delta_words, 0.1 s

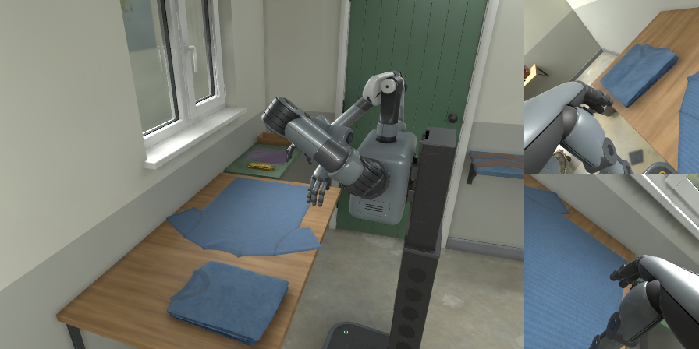R 163 676 1661, 0 100 0, -90 0 45, 96, tips 17 -13 122, 29 106 124, 6 107 125, -18 107 121. L 193 610 1173, -1 100 5, 60 -3 80, 96, tips 17 13 122, 29 -106 123, 6 -107 125, -18 -107 121. Base. Camera 895, -1 41 91, 100 3 0

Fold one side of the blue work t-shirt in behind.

R left 1 down 20 L down 20
